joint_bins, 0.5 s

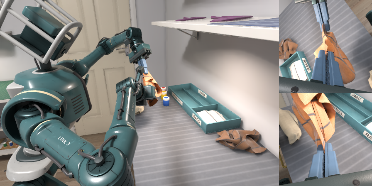R joints 86 51 -75 132 70 -47 17, 414 -19 181, 44 73 -53, 90 -40 19, 2. L joints 119 50 -91 108 127 -67 -80, 418 79 265, 11 -62 -78, -61 57 -55, 3. Torso joints 268. Base. Camera 303 -709 498, 10 92 -39, 99 -13 -7

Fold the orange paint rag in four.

174 120 133 112 176 83 76 0 152 136 116 150 101 152 192 10 128 128 128 128
